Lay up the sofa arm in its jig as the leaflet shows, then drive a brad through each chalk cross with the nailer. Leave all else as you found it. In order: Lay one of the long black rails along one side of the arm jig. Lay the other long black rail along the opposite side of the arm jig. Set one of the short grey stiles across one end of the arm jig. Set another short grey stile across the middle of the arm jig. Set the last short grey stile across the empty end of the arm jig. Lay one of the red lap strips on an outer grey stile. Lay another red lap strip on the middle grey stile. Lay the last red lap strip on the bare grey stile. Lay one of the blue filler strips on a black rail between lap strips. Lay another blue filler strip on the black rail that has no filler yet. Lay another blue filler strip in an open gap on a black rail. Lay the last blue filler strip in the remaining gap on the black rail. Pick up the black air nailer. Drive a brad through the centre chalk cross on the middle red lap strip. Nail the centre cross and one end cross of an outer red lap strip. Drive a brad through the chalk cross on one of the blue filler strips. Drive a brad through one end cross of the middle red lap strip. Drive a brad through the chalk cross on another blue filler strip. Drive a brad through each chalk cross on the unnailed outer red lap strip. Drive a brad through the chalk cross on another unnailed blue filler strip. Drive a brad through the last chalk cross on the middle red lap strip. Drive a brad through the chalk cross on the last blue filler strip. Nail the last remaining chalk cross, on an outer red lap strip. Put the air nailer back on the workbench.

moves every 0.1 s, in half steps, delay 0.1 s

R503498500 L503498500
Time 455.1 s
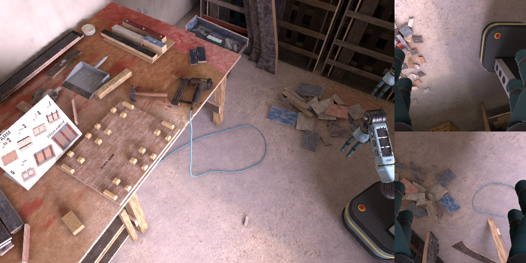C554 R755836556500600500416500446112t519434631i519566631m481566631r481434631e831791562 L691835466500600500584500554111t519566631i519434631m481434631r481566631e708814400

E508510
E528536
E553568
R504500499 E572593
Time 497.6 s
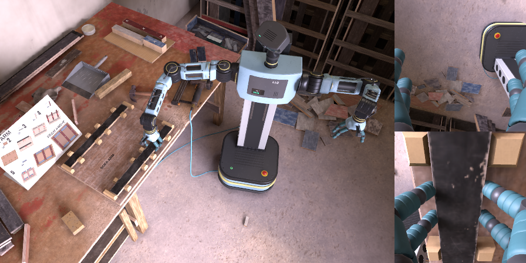C554 R438886503499600498414500550043t519469630i519528631m481528630r481468631e467814573 L686835482500600500402500519111t519566631i519434631m481434631r481566631e720814541

R502514504t500499500i500501500m500501500r500499500
R502506504499500502500t500497500i500503500m500503500r500497500
Rt500495500i500504500m500504500r500495500
Rt500492500i500510500m500511500r500492500
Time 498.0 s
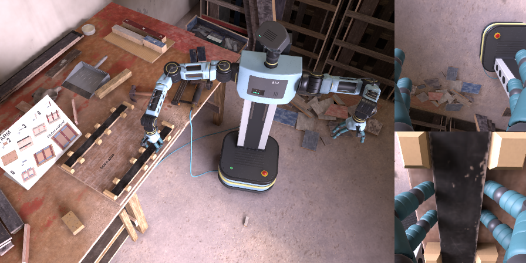C554 R438888503498600497414500550050t519466630i519532631m481531630r481466631e467814573 L686835482500600500402500519111t519566631i519434631m481434631r481566631e720814541

Rt500494501m500512500r500491500
Rt500497501i500506500m500512500r500491500
Ri500502500m500509500r500492500
R502494501
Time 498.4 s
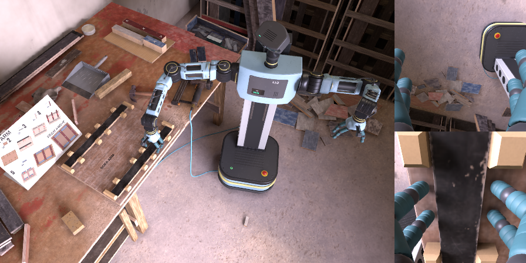C554 R438888503498600497414500550064t519460631i519540631m481543630r481460630e468814573 L686835482500600500402500519111t519566631i519434631m481434631r481566631e720814541

R502484501m500499501r500494501
R502462501501500498500m500496501r500499501
R500434503r500504500
R500412503504500498500m500497500r500505500
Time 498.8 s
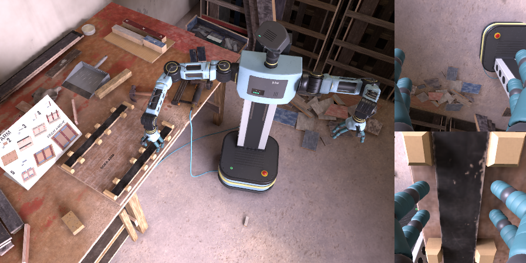C554 R438883503499600497414500550064t519460631i519540631m481541631r481456631e468813574 L686835482500600500402500519111t519566631i519434631m481434631r481566631e720814541

R500396503504500498500
R490404502504508498500t500499500i500501500m500499500r500501500
R476426504504520498500
R454454506504536498500
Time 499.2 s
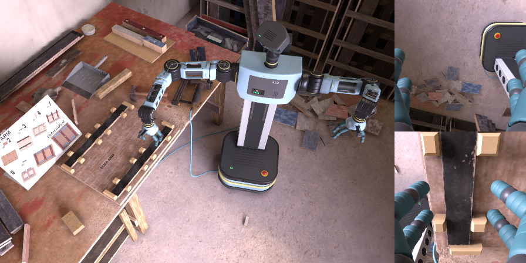C554 R437868503500600499415500553065t519460631i519540631m481540631r481459631e467812574 L686835482500600500402500519111t519566631i519434631m481434631r481566631e720814541

R430478510501554498500m500501500
R416490512500564500500
R412498513500568500500e502494453 Le501500498
R423500512500558503500
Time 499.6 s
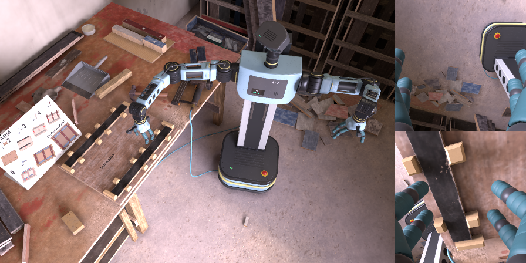C554 R424865505501600500437501577065t519460631i519540631m481541631r481459631e468812568 L686835482500600500402500519111t519566631i519434631m481434631r481566631e720814541

R443498510500544503500
R464498507500528503500
hold
hold
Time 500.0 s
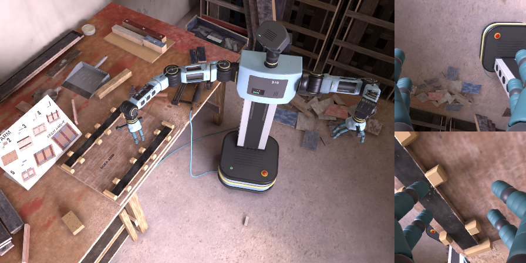C554 R417865506501600500454500589065t519460631i519540631m481541631r481459631e468811562 L686835482500600500402500519111t519566631i519434631m481434631r481566631e720814541

hold
hold
hold
B500499498
B500496492
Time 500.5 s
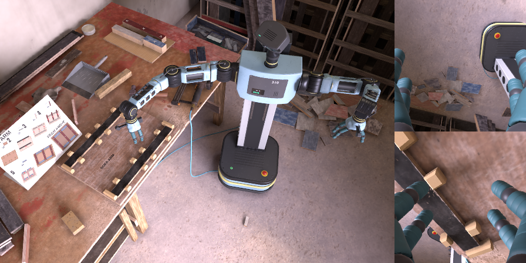C554 R416865506500600500454500589065t519460631i519540631m481541631r481459631e468811562 L686835482500600500402500519111t519566631i519434631m481434631r481566631e720814541

B501493483
B501489473
B501485464
B501481456
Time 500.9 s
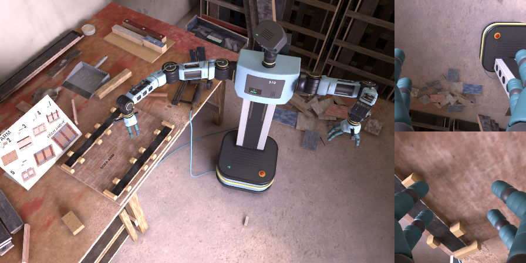C554 R407865520500600500461500592065t519459631i519540631m481541631r481459631e463811573 L675835475500600500404500526111t519566631i519434631m481434631r481566631e713814533

B502478449
B502475442
B502472435
B501470430
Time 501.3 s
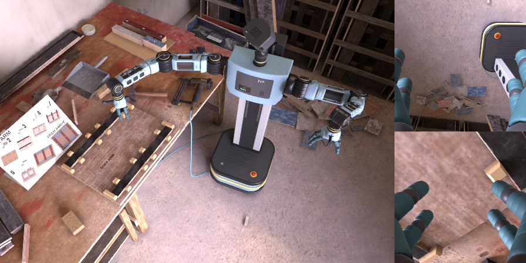C554 R389865555500600500477500597065t519459631i519540631m481541631r481459631e453811598 L645835465500600500409500543111t519566631i519434631m481434631r481566631e693814515

B501468426
B501467422
B502466419
B501465418
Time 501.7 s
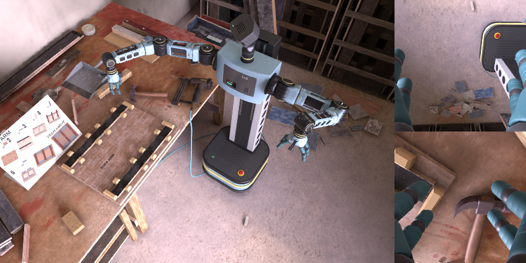C554 R376865607500600500501500600065t519459631i519540631m481541631r481459631e448811633 L604835460500600500422500562111t519566631i519434631m481434631r481566631e662814498

B501465419
B501466420
R504498502 B502467421
B502467424
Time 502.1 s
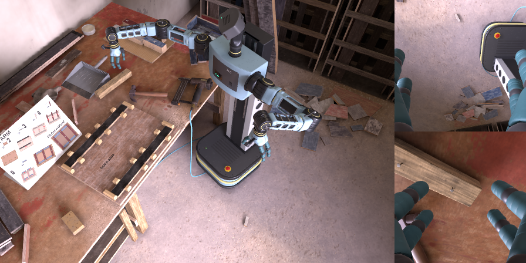C554 R375865663500600500525500597065t519459631i519540631m481541631r481459631e451811671 L560835466500600500439500579111t519566631i519434631m481434631r481566631e626814487

B501469428
B501471433
B501474439
B502477446
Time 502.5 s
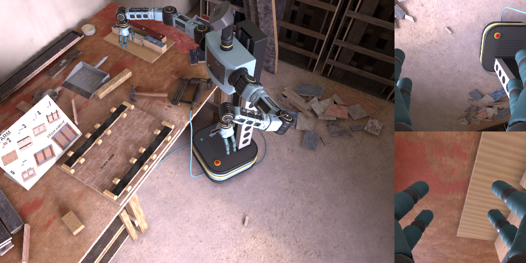C554 R385865709500600500544500590065t519459631i519540631m481541631r481459631e461811701 L526835478500600500457500590111t519566631i519434631m481434631r481566631e594814486

B501480453
B501484461
B501487470
B501491479
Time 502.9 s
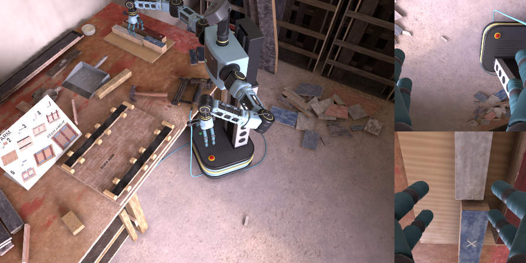C554 R395865735500600500555500584065t519459631i519540631m481541631r481459631e470811718 L507835488500600500468500595111t519566631i519434631m481434631r481566631e576814488

B501495488
hold
hold
hold
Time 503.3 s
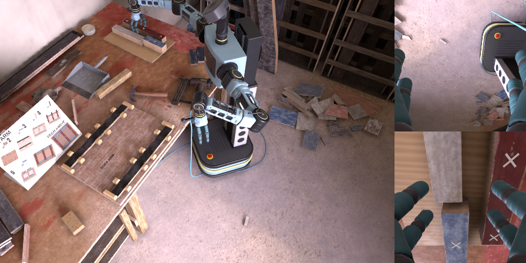C554 R397865739500600500556500583065t519459631i519540631m481541631r481459631e471811721 L504835490500600500470500595111t519566631i519434631m481434631r481566631e572814488

hold
hold
hold
hold
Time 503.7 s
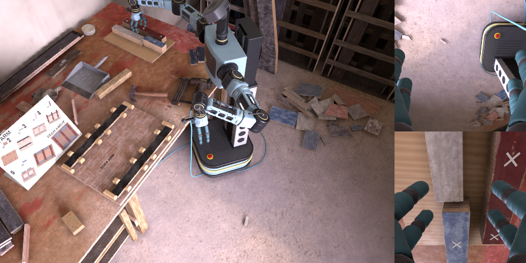C554 R397865739500600500556500583065t519459631i519540631m481541631r481459631e471811720 L504835490500600500470500595111t519566631i519434631m481434631r481566631e573814488

hold
R491502499502500504500
R476508499506498508500
R459522500510498513500
R450540499511496515500
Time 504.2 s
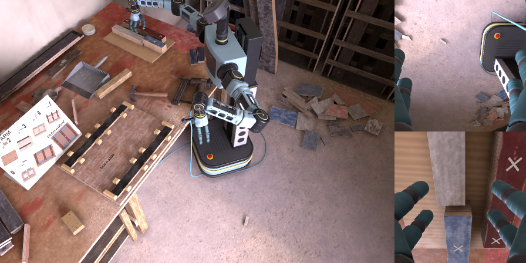C554 R394867739497600502556500583065t519459631i519540631m481541631r481459631e470811719 L504835490500600500470500595111t519566631i519434631m481434631r481566631e572814488

R461562499507498512500
R478576498
R491572499502500506500
R498556501
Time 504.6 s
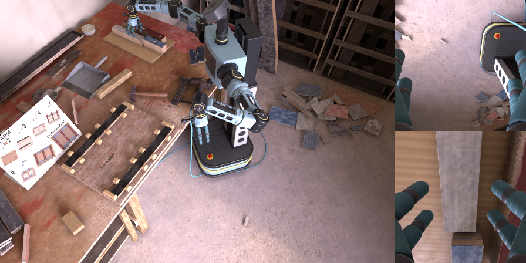C554 R388878739492600505555500583065t519459631i519540631m481541631r481459631e466815716 L504835490500600500470500595111t519566631i519434631m481434631r481566631e573814488

R502532499
hold
hold
Rt500506500i500494500m500494500r500506500
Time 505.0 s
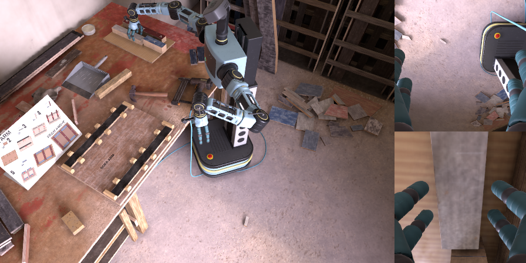C554 R388882739491599506555500583065t519459631i519540631m481541631r481459631e466816716 L504835490500600500470500595111t519566631i519434631m481434631r481566631e573814488

R502500499t500512500i500488500m500488500r500512500
Rt500512500i500488500m500488500r500512500
Rt500510500i500489500m500488500r500511500
Rt500509498i500486497m500486497r500514497
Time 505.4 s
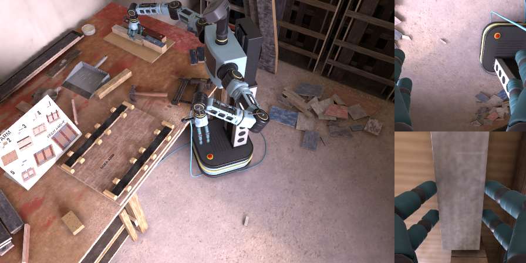C554 R388882739491599506555500583046t519470631i519531631m481531632r481469631e466816716 L504835490500600500470500595111t519566631i519434631m481434631r481566631e573814488

Rt500522492i500465487m500466487r500533487
Rt500534485i500450472m500450472r500549473
Rt500534484i500449470m500450470r500549471
Rt500533485r500548472
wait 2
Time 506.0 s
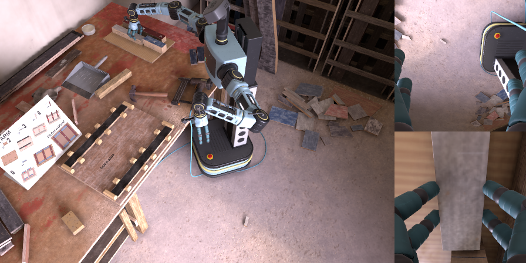C554 R388882739491599506555500583043t519472630i519530631m481530631r481471631e466816716 L504835490500600500470500595111t519566631i519434631m481434631r481566631e573814488

R502484499
R502466499
R503436501
R507414501500498500500
R523412508500488500500
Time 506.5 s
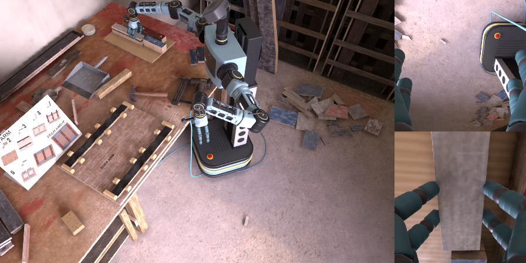C554 R388876739491599506555500583043t519472630i519530631m481530631r481471631e467814717 L504835490500600500470500595111t519566631i519434631m481434631r481566631e573814488

R544428516500476500500
R575454529500458500500
R599476541500442500500
R608492546500432500500
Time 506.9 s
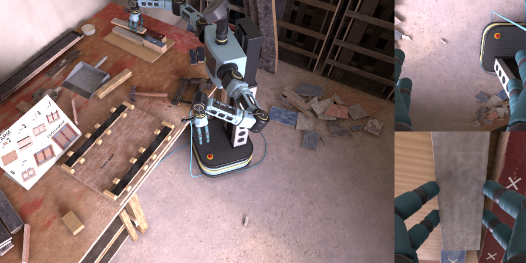C554 R395865742490599504542500591043t519472630i519530631m481530631r481471631e478811725 L504835490500600500470500595111t519566631i519434631m481434631r481566631e573814488

R605496543500426500500
R586498535500424500500
R569498530500424500500
R552500526500424500500e540504512 Le501500502
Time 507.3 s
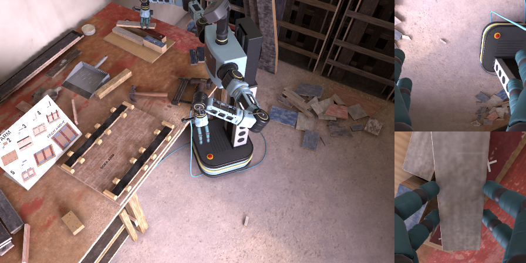C554 R411865749489599500502500600043t519472630i519530631m481530631r481471631e492810731 L504835490500600500470500595111t519566631i519434631m481434631r481566631e572814488

R542498524500424500500
R535498522500424500500
R532498519500424500500
R531498517500424500500
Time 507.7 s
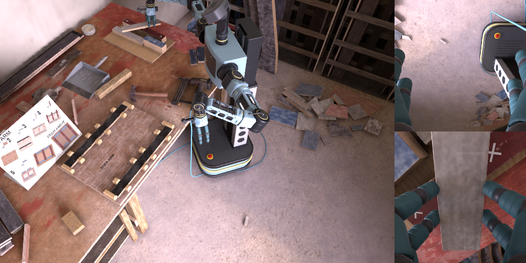C554 R418865753490599496460500592043t519472630i519530631m481530631r481471631e496811732 L504835490500600500470500595111t519566631i519434631m481434631r481566631e572814488

R531498517500424500500
R530498516500424500500
R528498516500424500500
R528498514500424500500
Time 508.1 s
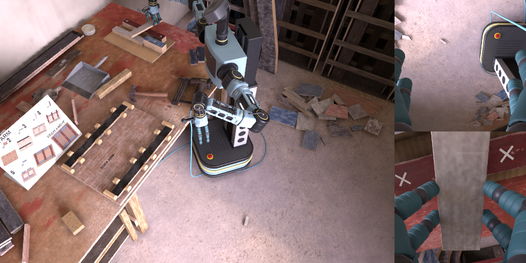C554 R422865756493599492425500566043t519472630i519530631m481530631r481471631e498810732 L504835490500600500470500595111t519566631i519434631m481434631r481566631e572814488

R528498514500424500500
R527498513500424500500
R527496513500426500500
R524496512498428501500
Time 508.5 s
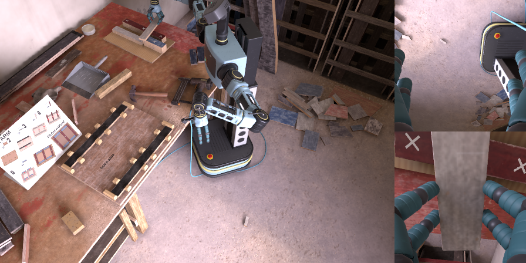C554 R427865758497599490404500529043t519472630i519530631m481530631r481471631e498810732 L504835490500600500470500595111t519566631i519434631m481434631r481566631e572814488

R524498510498434501500
R518498508500448500500
R513498505500464500500
R508498503500480500500
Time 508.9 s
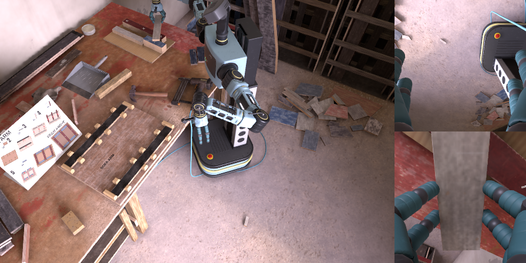C554 R430865760501599489400500494043t519472630i519530631m481530631r481471631e499810732 L504835490500600500470500595111t519566631i519434631m481434631r481566631e572814488

hold
R504498498500496500500
hold
hold
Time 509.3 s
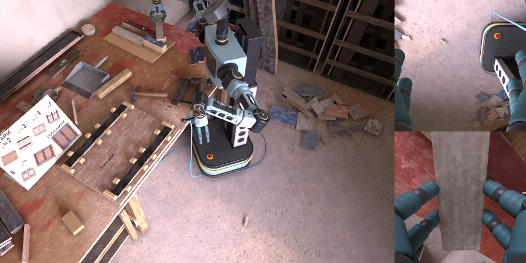C554 R430865760501599489401500487043t519472630i519530631m481530631r481471631e499810732 L504835490500600500470500595111t519566631i519434631m481434631r481566631e572814488

Rt500532487m500450470
B500503501
B500510504
B499521507
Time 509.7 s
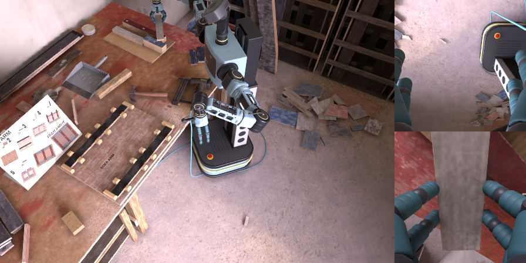C554 R430866758501599489401500487043t519472630i519530631m481530631r481471631e499810730 L505835489500600500470500595111t519566631i519434631m481434631r481566631e574814487

B499533511
B499543514
B498551518
B497558520
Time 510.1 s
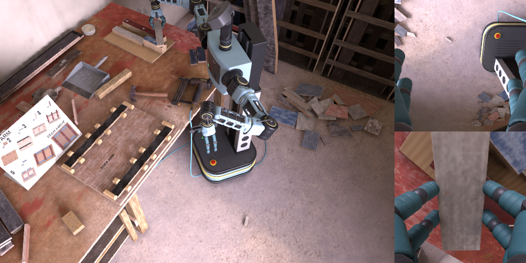C554 R430865736502599490402500483043t519471630i519530631m481530631r481471631e500810712 L516835470500600500466500594111t519566631i519434631m481434631r481566631e585814472

B497563521
B498566522
B497566523
B497565523
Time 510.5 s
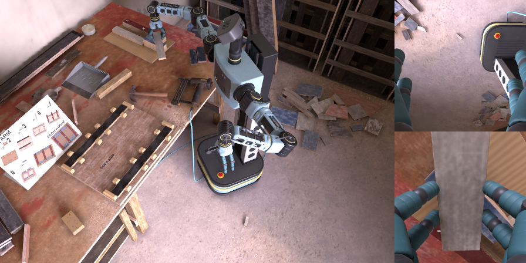C554 R432865702503599490403500476043t519472630i519530631m481530631r481471631e503810682 L535835442500600500460500591111t519566631i519434631m481434631r481566631e604814448

B497562521
B498557519
B498550517
B499541515
